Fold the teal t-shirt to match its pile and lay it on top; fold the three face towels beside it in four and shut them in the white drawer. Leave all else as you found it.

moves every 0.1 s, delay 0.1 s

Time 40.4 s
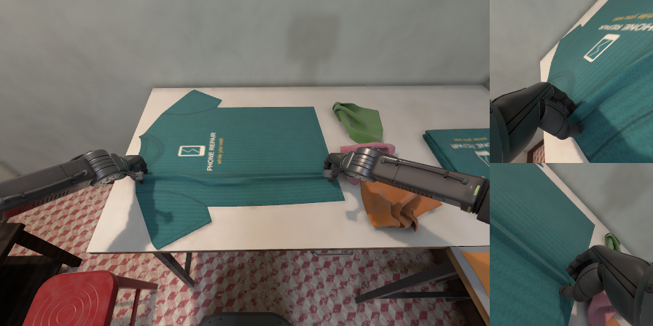C551 R570650357500600500499500600019t512521605i518553606m503552605r490547603l477547592e613574280 L419650356500600501501501400019t513479605i518448606m503448606r490453602l476452592e384574273 E500552

Rt500507500i500494500m500495500r500494499l500494500 Lt500493500i500507500m500505500r500506500l501506500
R501502499t500508499i500493499m500495500r500494499 L499503499t500493500i500507500m500505500r500506500l501505500
Rt500508499i500493499m500495500 Lt500493500i500507499m500506500
Rt500508499i500493499m500495500 Lt500492499i500508498m500506500r500503499
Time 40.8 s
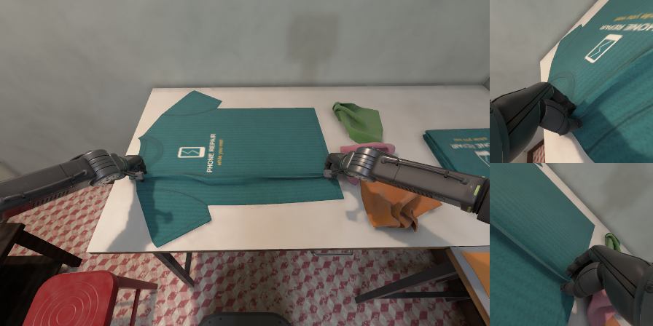C551 R570650357500600500499500600007t512527605i518547606m503547605r489540602l477541592e613574280 L419650356500600501501501400006t513473605i518455606m503454606r489459603l477459592e384574273 E500552

R500503499t500503499m500494500 L499502499t500496499m500506500
Ri500493498m500494499 Lt500494499i500503499
R500503499t500505499i500495498 Lt501482495i499508497m500504498
Rt501518495i499493497m500497498 Lt502470488i498514494m501506496
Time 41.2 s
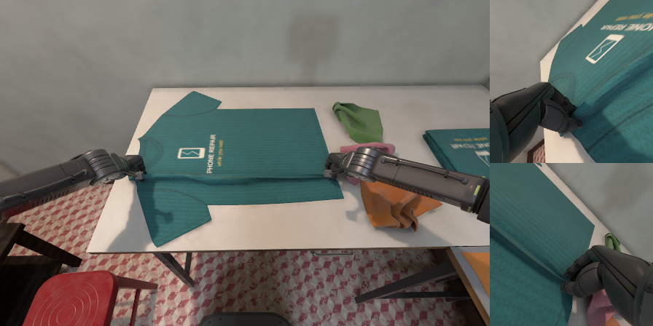C551 R570650357500600500499500600003t512526605i518543606m503542606r489538602l477540592e613574280 L419650356500600500501500400002t513473606i518458606m503458606r489461602l477460592e384574273 E500552

Rt503529489i498488495m501495497 Lt504463481i497519490m501509494
R501502499t504536483i498483492m501492495 Li497520490
hold
Rt505534483i500481491 L500503499
Rm500491495
